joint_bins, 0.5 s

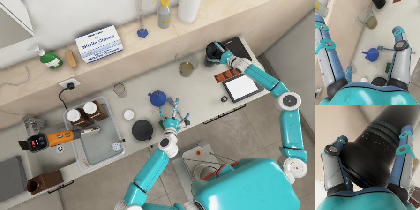R joints 93 49 -97 53 92 -22 -69, 789 -294 132, 82 18 -54, -22 98 -1, 114, tips 0 -62 124, 86 0 117, 0 66 123, -83 0 119. L joints 125 76 -104 121 -106 31 -36, 524 142 273, 69 -49 -53, -59 -81 0, 126, tips 0 73 123, 96 0 109, 0 -73 123, -96 0 108. Torso joints 374. Camera 403 285 1150, 21 -9 -97, -40 -92 0

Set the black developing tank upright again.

128 128 128 127 129 128 127 250 128 96 130 132 128 126 128 175 133 130 128 130 128 128 128 128 128 128 128 255 128 128 128 128 128 128 128 128 128 128 128 128 128
